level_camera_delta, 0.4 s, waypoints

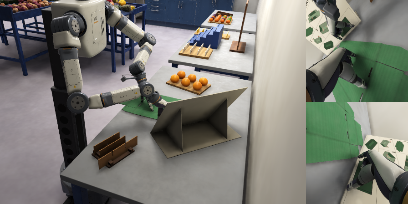R 110 743 1078, 17 91 -37, 91 0 42, 72, tips 15 -12 123, 15 106 124, 6 44 75, -10 40 66, -22 39 60. L -5 757 1275, 12 99 7, -53 0 85, 71, tips 15 12 123, 15 -104 124, 6 -44 74, -10 -40 66, -22 -39 60. Base. Camera 1624, 2 50 87, 100 -4 0

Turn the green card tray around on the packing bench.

R500500500500500500500t500500500i500500500m500500500r500500500l500499501 L500519501500500500501t500500500i500497499m500500500r499500500l501500500 B500500500
